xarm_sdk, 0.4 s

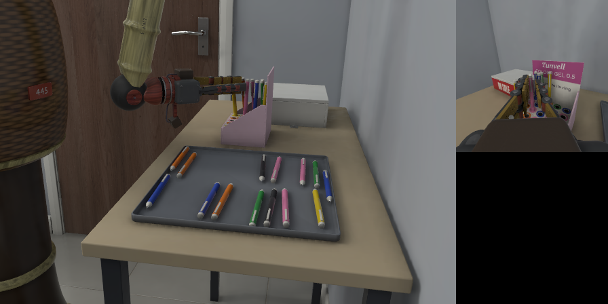R 490 361 131, 62 78 -2, 78 -62 -1, 14. Base. Camera 893 -656 347, -36 87 -34, 92 39 2
arm.set_servo_cartesian([490.5, 360.9, 130.7, -162.0, -88.5, 33.5])
arm.set_gripper_position(93)
base.move(0.0, 0.0, 0.0)

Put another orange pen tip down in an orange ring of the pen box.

arm.set_servo_cartesian([479.5, 314.0, 128.4, -134.7, -68.9, -4.2])
base.move(-0.2, 0.2, 0.0)
